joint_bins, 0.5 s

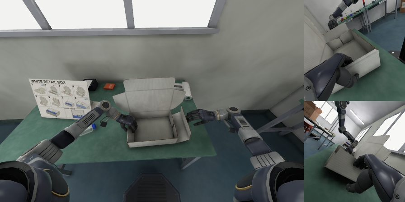R joints 63 52 -78 48 127 -97 -109, 451 -264 858, 2 63 -78, 3 77 63, 64, tips 15 7 124, 21 85 125, 4 88 125, -13 87 122, -28 89 109. L joints 53 53 -90 73 99 -77 -71, 417 148 801, -23 -9 -97, -2 100 -9, 18, tips 16 -36 122, 21 -69 125, 4 -69 124, -12 -68 121, -27 -66 109. Torso joints 589. Base. Head 0 48. Camera 112 -2 1449, 67 0 -75, 0 -100 0

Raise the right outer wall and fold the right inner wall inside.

121 120 125 157 131 140 144 174 128 128 128 128 130 128 128 127 128 128 128 128 128 128 128 128 128 128 128 128 128 128 8 127 129 128 128 128 128 128 128 128 128 128 128 129 128 128 127 128 128 128 128 128
